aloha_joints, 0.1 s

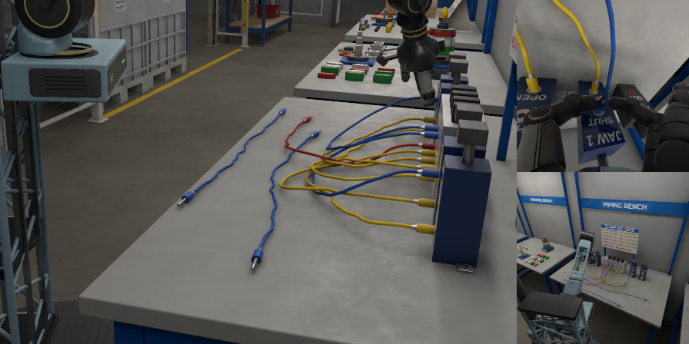R joints 4 51 20 80 -9 30 -70, 935 171 936, 33 23 -92, 8 96 27, 18, tips 0 -21 157, 30 119 162, 0 20 160, -30 118 162. Torso joints 523. Base. Camera 368 -1425 1293, 8 94 -33, 100 -8 4
[0.074, 0.898, 0.348, 1.396, -0.153, 0.518, -1.224, 0.12, 0.000, -0.021, 0.157, 0.030, 0.119, 0.162, 0.000, 0.020, 0.160, -0.030, 0.118, 0.162, 0.523, 0.000, 0.000, 0.000]

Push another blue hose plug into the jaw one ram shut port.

[0.096, 0.833, 0.377, 1.478, -0.141, 0.532, -1.314, 0.13, 0.000, -0.023, 0.158, 0.030, 0.125, 0.157, 0.000, 0.021, 0.161, -0.030, 0.124, 0.157, 0.523, 0.000, 0.000, 0.001]
